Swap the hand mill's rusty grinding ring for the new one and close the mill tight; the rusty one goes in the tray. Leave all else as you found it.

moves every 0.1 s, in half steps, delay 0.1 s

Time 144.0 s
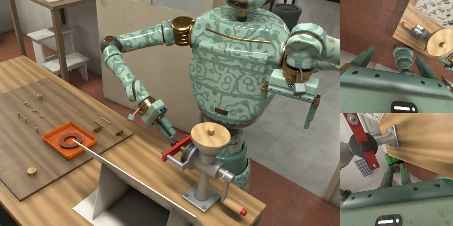C535 R511688484564551443462586534021e444645578 L582625427500600500411500545110e639596463

R520468484475500472500
R522468481473500471500
R523470481473500471500
R525478478478500473500
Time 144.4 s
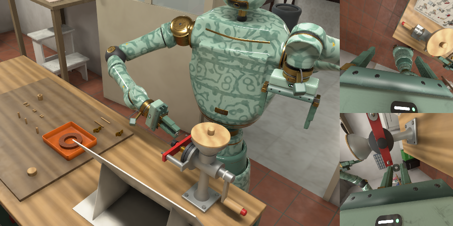C535 R516680479573521435484598514021e449659581 L582625427500600500411500545110e639595463

R525486480481500478500
R517492487488500487500
hold
R502498501500500500500
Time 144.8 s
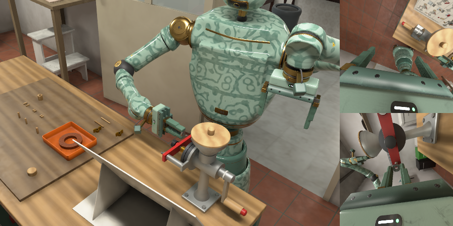C535 R520677475575501434499600500021e457673579 L582625427500600500411500545110e639596463

hold
hold
hold
hold
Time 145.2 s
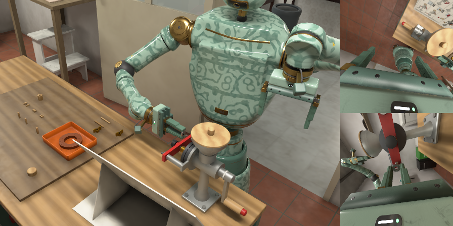C535 R520677475575500434499600500021e457673579 L582625427500600499411500545110e639595463

hold
hold
hold
hold
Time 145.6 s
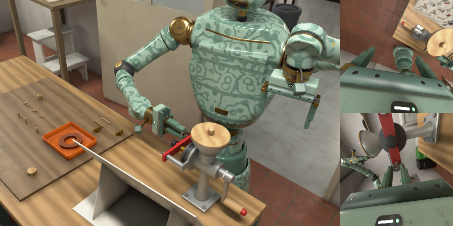C535 R520677475575501434499600500021e457673579 L582625427500600500411500545110e639595463

hold
hold
hold
hold
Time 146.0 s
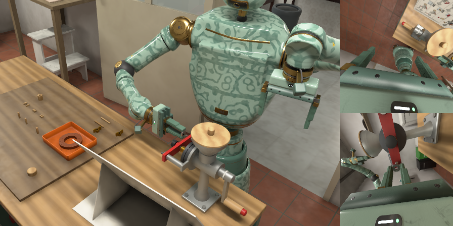C535 R520677475575501434499600500021e457673579 L582625427500600500411500545110e639595463

hold
hold
hold
hold
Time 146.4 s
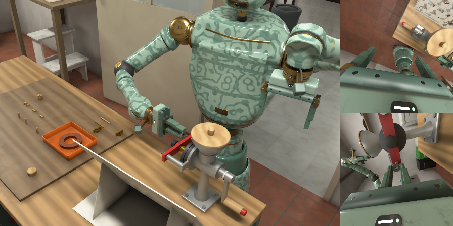C535 R520677475575501434499600500021e457673579 L582625427500600500411500545110e639595463

hold
hold
hold
hold
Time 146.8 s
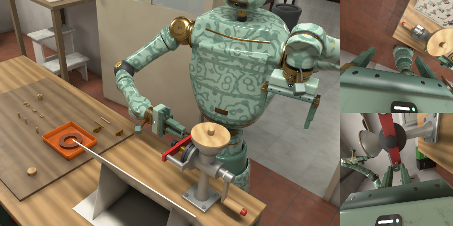C535 R520677475575501434499600500021e457673579 L582625427500600500411500545110e639595463

R507500496
R516500489500502500500
R518500484
R518500484
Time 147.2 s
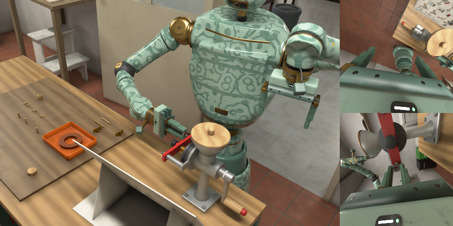C535 R521677474575500434499600500021e457674578 L582625427500600499411500545110e639595463

R519500486
R516498489
R508498493
hold
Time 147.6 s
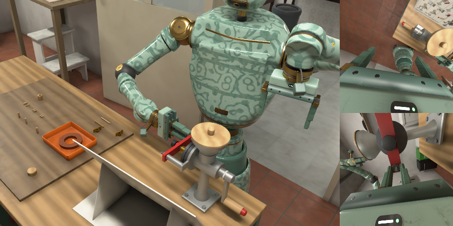C535 R525677470574501433499600500021e459674574 L582625427500600499411500545110e639595463

hold
hold
hold
hold
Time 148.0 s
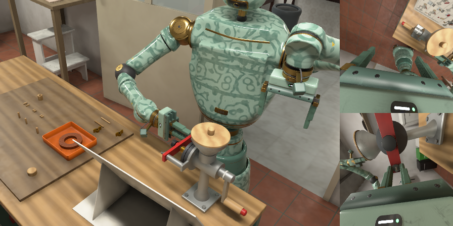C535 R525677470574501433499600500021e459674574 L582625427500600499411501545110e639595463

hold
hold
hold
hold
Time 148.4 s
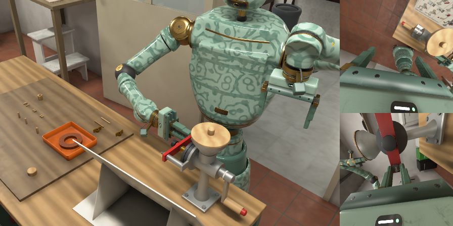C535 R525677470574501433499600500021e459674574 L582625427500600499411501545110e639595463

hold
R504498499500500500515
hold
hold
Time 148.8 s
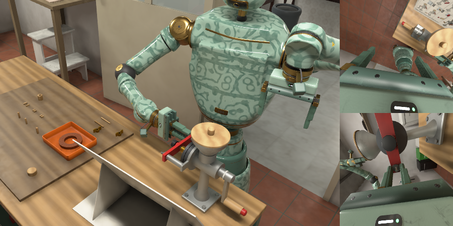C535 R525677470574501433499600500022e459674574 L582625427500600499411501545110e639595463

hold
R497500503
R484500515
R469502528501500504500
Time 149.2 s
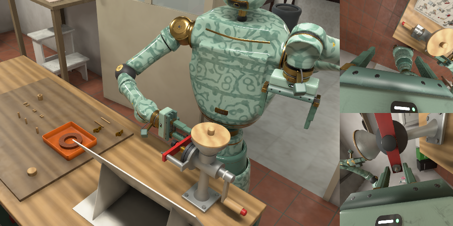C535 R526677470574501433499600500036e459674574 L582625427500600500411500545110e640595463

R454508536509500510500
R447516540516500518500
R449520538521498523500
R451522533524498526500
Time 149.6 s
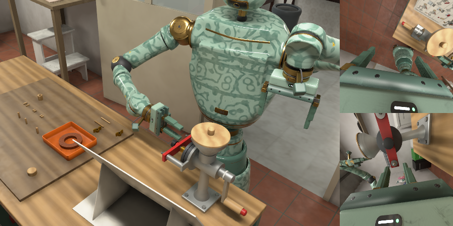C535 R518678476574508433494600505036e452666582 L582625427500600500411500545110e639596463

R453524531524500526500
R453522531522500527500
R451522533522500527500
R451522533524500526500
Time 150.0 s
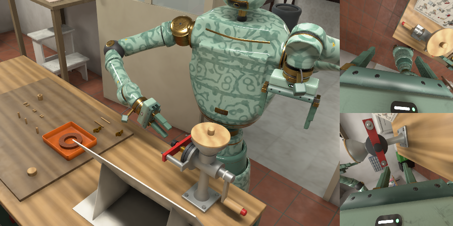C535 R507684484570533437475594522036e445651586 L582625427500600500411500545110e639596463

R451522533524500526500
R449520534524500526500
R449520534524498526500
R449520534524498526500
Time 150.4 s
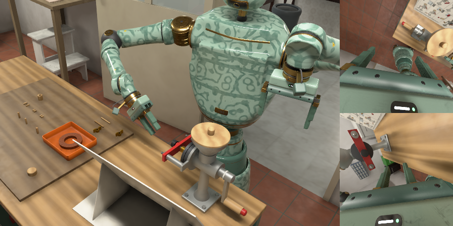C535 R494689492559560446455580540036e443641589 L582625427500600500411500545110e639596463

R451520533524500526500
R451520533525500528500
R449518534523500529500
R447518534522500527500
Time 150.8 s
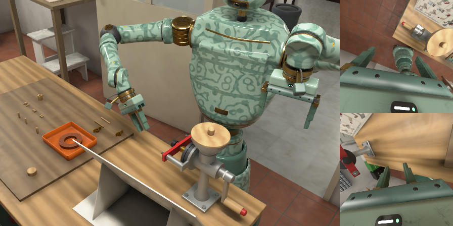C535 R483694499545580460441560553036e442637590 L582625427500600500411500545110e639596463

R450518536524500526500
R450518536524498526500
R450518536524498526500
R449516534524500526500
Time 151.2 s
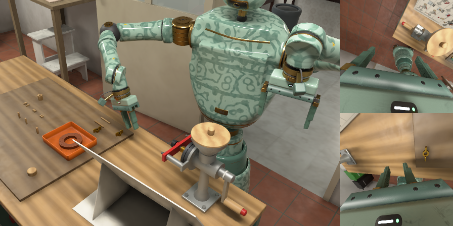C535 R472697506529592473432540562036e442634590 L582625427500600499411500545110e639595463

R451518533524500526500
R457520531524498526500
R471524521519498523500
R485524513516500518500
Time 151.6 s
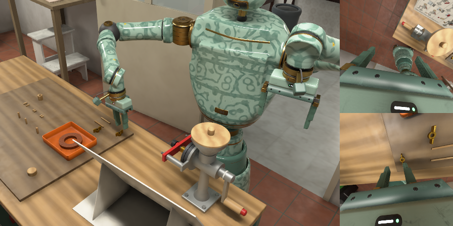C535 R460702515508599493426511567036e442632587 L582625427500600499411500545110e639595463

R493514506509500510500
hold
hold
hold
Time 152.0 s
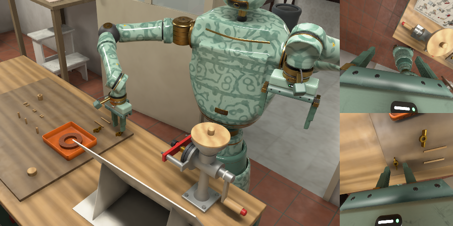C535 R458706516500600500426500567036e442633584 L582625427500600500411500545110e639595463

hold
hold
R502502501
hold
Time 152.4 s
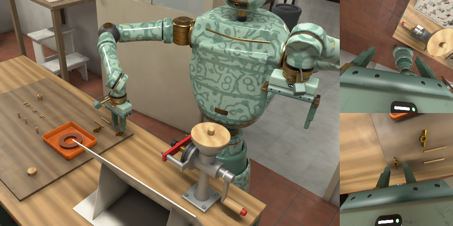C535 R458706516500600500426500567036e442633584 L582625427500600500411500545110e639595463

hold
hold
hold
hold
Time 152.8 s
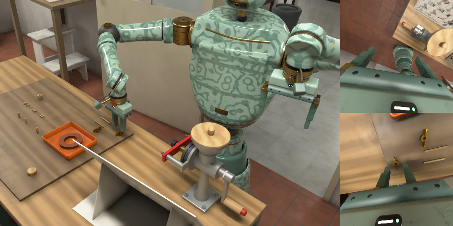C535 R458706516500600500426500567036e442633584 L582625427500600500411500545110e639595463

hold
hold
R501508498500504500500
R501520498500506500500
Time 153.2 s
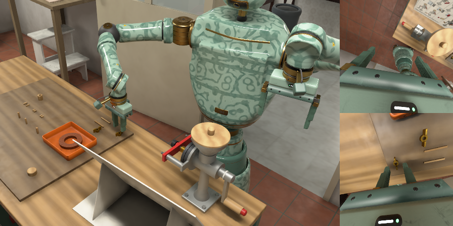C535 R458706516500600500426500567036e442633584 L582625427500600500411500545110e639595463

R499526498500504500500
R500526500500502500500
R500522500e500502494
R500514500
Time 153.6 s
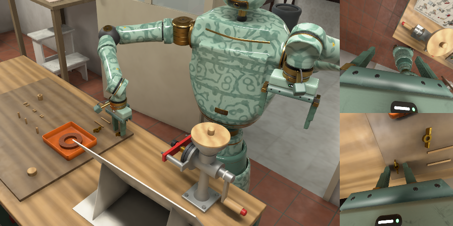C535 R458711516500600501428500569036e442635582 L582625427500600500411500545110e639595463

hold
R501500502
hold
hold
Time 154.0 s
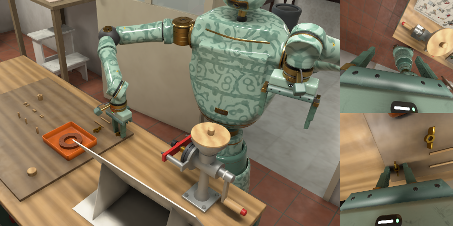C535 R458713516500600500428500569036e442635582 L582625427500600500411500545110e639596463

hold
hold
hold
hold
